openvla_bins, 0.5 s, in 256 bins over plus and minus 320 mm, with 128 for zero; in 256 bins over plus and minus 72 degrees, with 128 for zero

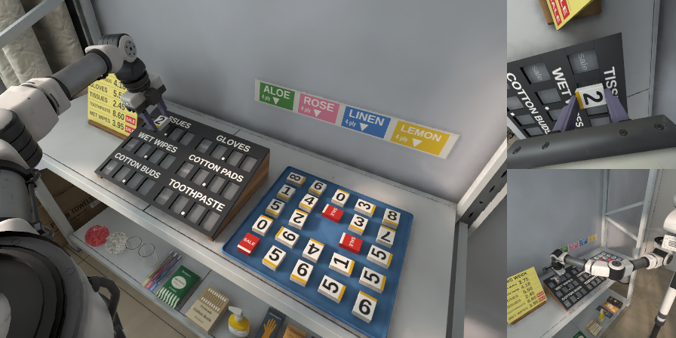R -279 -144 838, 17 61 77, 51 -72 46, 45. Base. Camera 567, 2 -75 -66

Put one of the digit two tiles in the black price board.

128 131 132 128 128 127 90 128 128 128
